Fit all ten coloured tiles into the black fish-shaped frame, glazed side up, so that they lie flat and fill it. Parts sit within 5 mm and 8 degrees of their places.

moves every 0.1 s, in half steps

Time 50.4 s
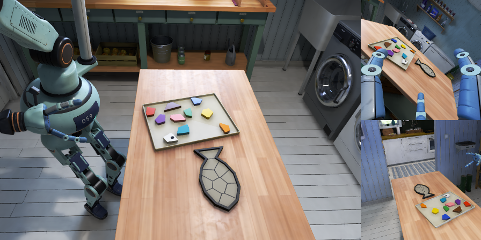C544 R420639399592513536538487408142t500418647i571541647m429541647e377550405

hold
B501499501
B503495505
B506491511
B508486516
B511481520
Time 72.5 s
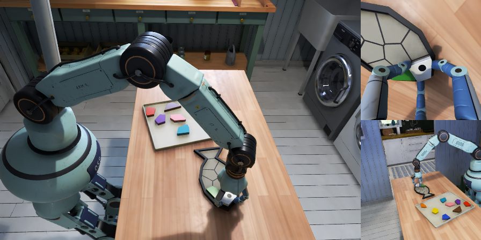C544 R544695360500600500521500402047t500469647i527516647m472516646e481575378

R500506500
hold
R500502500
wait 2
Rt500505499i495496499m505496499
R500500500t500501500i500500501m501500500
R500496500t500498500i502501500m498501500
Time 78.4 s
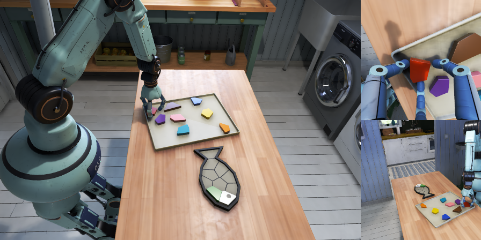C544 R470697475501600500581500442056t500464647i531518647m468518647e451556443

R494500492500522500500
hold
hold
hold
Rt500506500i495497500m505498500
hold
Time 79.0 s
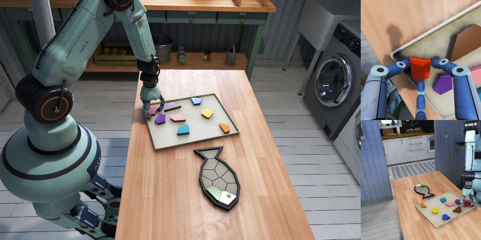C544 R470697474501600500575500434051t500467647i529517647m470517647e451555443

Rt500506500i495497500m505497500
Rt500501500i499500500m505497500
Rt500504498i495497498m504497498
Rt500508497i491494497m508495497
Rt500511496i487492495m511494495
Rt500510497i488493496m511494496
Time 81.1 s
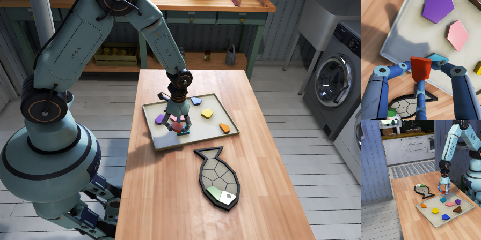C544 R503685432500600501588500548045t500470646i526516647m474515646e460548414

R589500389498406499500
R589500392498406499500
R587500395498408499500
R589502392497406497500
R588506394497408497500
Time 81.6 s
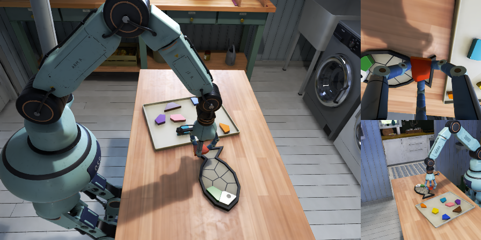C544 R526685403500600501520499598045t500470646i527515647m474515646e470556400

R588512394498408499500
R587516395498408499500
R580518403498414499500
R567516418498428499500
R548512444498448499500
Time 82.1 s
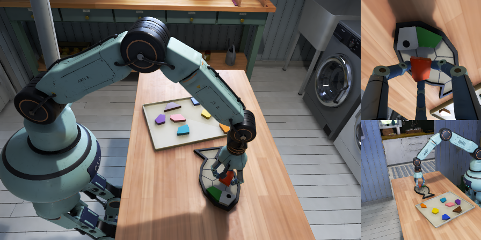C544 R546688378500600500449499586045t500470646i527515647m474515646e481571386

R526508470498472499500
R512504489498488499500
hold
hold
hold
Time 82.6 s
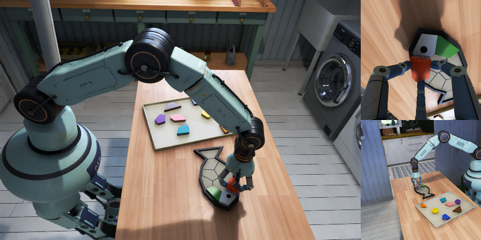C544 R551689372500600500433500574045t500470646i527515647m474515646e483575384

R499502502497502495500
R497506503495502490500
R497512503495502490500
R497520503498502493500
R499524502
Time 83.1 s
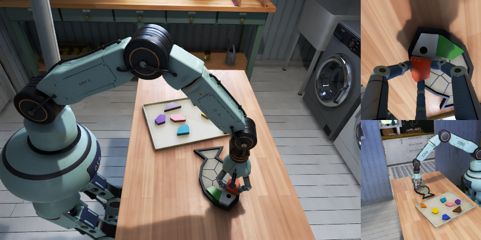C544 R551693372507600497435507575045t500470646i527515647m474515646e482573385

R500524500
R500516500
R500508500
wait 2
Rt500507498i492494497m506495498
R500498500t500502499i497498499m502498499
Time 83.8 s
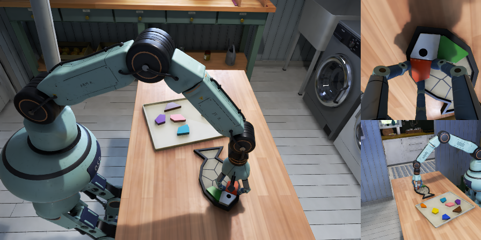C544 R551696372506600497435507575045t500470646i527515647m474516646e483575385

R500496500t500499500i501500500m499501500
R500490500t500497500i503501500m497502500
R500474500t500497500i503502500m497502500
R500458503i502501500
R499456510500506500500
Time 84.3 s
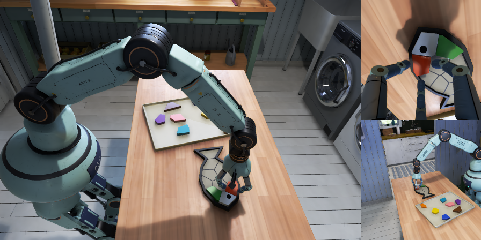C544 R551690372507600497435507575053t500466647i530517647m471518646e481572385

R500462524500516500500t500499500
R503474555502534501500
R504488585504554501500
R506498607504568501500
R507500621504576501500i500501500
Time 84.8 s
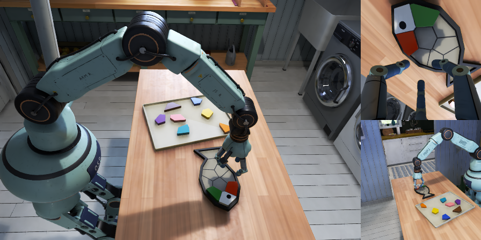C544 R552685389505600497468505595054t500465647i530517647m470518646e480569394

R507500624507578501500
R505500623507578501500
R506504626504580501500
R507508624504580501500
R507510624504580501500m499500500
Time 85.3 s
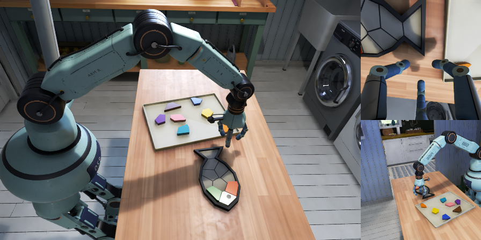C544 R554685423503600498540501592054t500465647i530518647m470518646e482574411

R504512619503578503500
R504514606503568503500
R504512582504554501500
R502508549503534500500
R502504523503516500500
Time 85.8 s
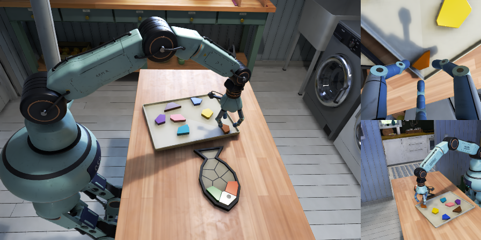C544 R555688448501600499582500557054t500465647i530518647m469518646e483584423

R501502508
R502500501500502500500
hold
hold
R500502500500498500500t500505500i496497500m504498500
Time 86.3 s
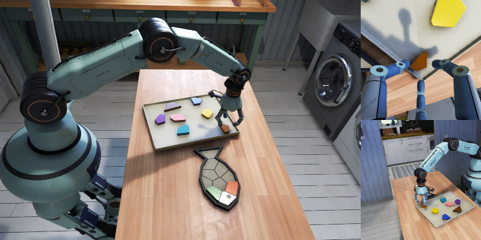C544 R555689449500600499584500555054t500465647i530518647m470518646e484584424

R500508500
R500518500m504498500
R500528500t500503499i496498499m503498499
R500532500t500506498i492496497m507495498
R500532500t500500501i499500500m501499500
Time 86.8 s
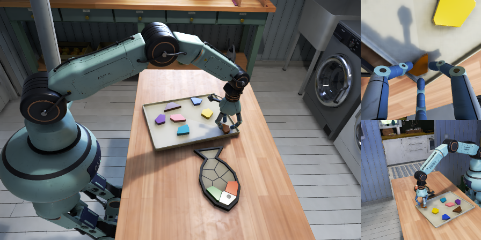C544 R555695449500600499583500555037t500473645i522513645m477513645e485588424

R500522500t500498501i502501501
R500512500
hold
R500502500
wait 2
Rt500505500i496498500m503498501
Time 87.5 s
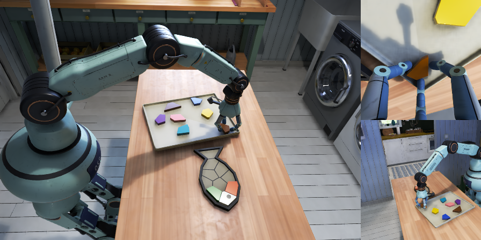C544 R555697449500600499583500555043t500470647i525515647m475514646e485590424

hold
Rt500505500i496497500m504498500
Rt500506500i496497500m505497500
Rt500503499i497498499m504498499
Rt500505498i493496497m507495497
Rt500508496i489494495m511493495
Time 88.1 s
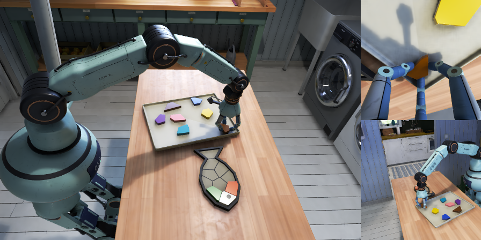C544 R555697449500600499583500555034t500475647i522512647m478513647e485590424

Rt500509496i489494495m511493495
R500498500m511493495
R500494500
R500486500
R500470500500498500500
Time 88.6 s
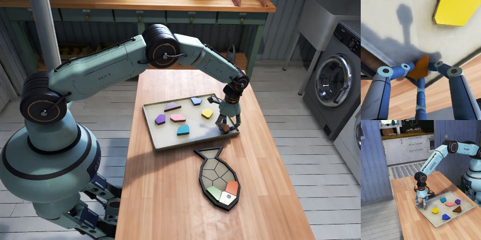C544 R555696449500600499583500555033t500476646i521512646m479512647e485589424

R500456497
R496450489500500500500
R489456472500502500500
R479470438500504500500
R470486403500506500500
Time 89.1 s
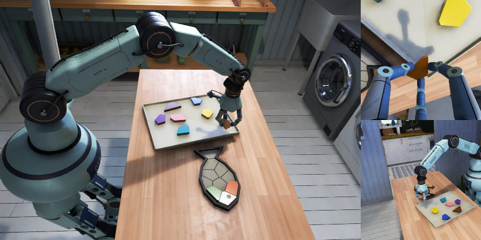C544 R553685442501600500584500555033t500476646i521512646m479513647e482578420

R460496377500506500500
R454500363500506500500
R452502359499506502500
R452508359499506502500
R451514361499506502500
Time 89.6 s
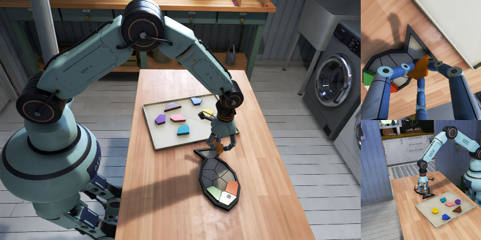C544 R540685407501600500586499550033t500476646i521512646m479512647e476564402

R452516362499508502500m510492495
R459516381
R468514405499504502500
R481510442
R491506474
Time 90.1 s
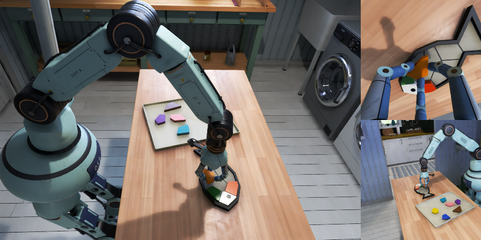C544 R531689379500600500589500546033t500475646i520512646m479512647e474561388

R497502492
Ri491493496
hold
hold
R500502503500502500500
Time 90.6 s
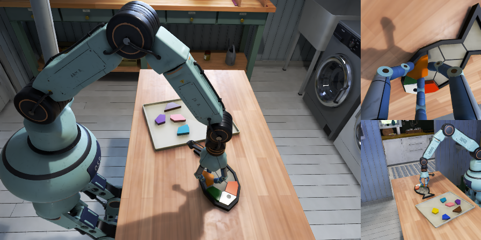C544 R530689377500600499589500546033t500475647i521512646m479512646e474561387

R499506502
R499512502500502500500
R500518500
R500520500
R500520500
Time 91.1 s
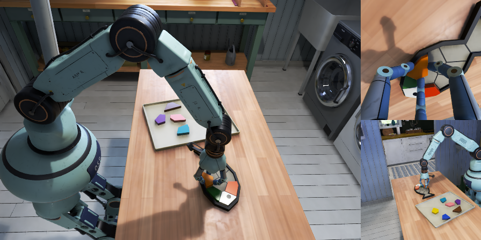C544 R530693378500600499589500545033t500475647i521512646m479512646e476563387

R500516500501500498500
R500508500
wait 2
Rt500505498i495497498m505496498
R500498500t500499500i499500500m501500500
R500496500t500498500i502501500m498501500
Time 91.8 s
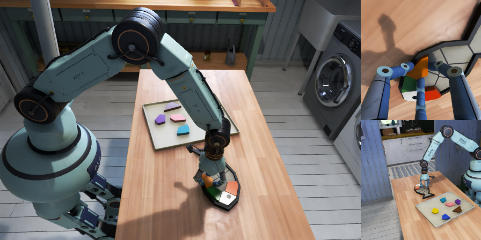C544 R530695378501600500589499545034t500474647i521512646m478512647e476564387

R500490500t500496500i504502500m497502500
R500476500t500495500i505503500m495503500
R500462503
R500458513500502500500i503502500
R498462527500504500500
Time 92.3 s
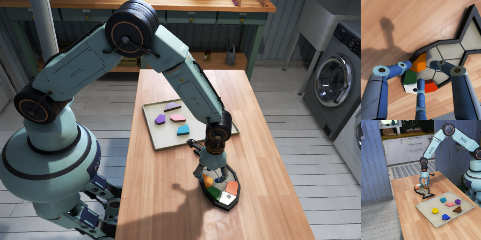C544 R530688379501600500590499544046t500469647i526515646m473515647e473560388

R498476561500508500500
R496490597502512501500
R493498623500516503500
R491498637500518500500
R491500643500520500500
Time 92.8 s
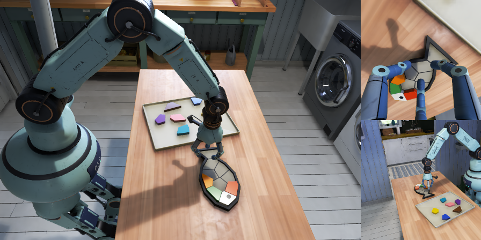C544 R529685405501600500594500533047t500468647i527516646m473516647e471557401

R491500640500518500500
R491500643502518501500
R493500641503518500500
R493500641503520500500
R491500640501520498500
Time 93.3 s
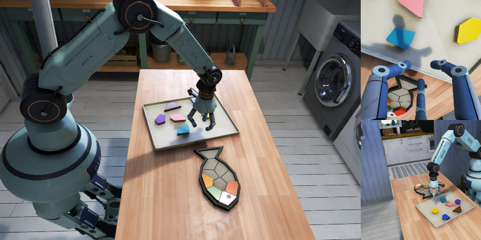C544 R527685440500600499598500518047t500468647i527516646m473516647e470561420

R491504640500518500500
R494506639502518501500
R494510639503518500500
R492512635501518498500
R492514617501516498500
